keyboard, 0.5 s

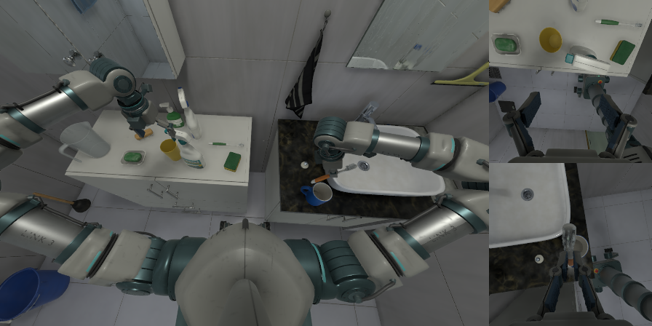R 315 530 233, 45 89 -10, -18 -2 -98, 9. L -300 465 344, 0 100 0, 100 0 -2, 96. Base. Camera 1625, 0 89 45, 100 0 0

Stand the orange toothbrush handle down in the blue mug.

R> d31 f31 s26 k1 l4 x9 L> d1
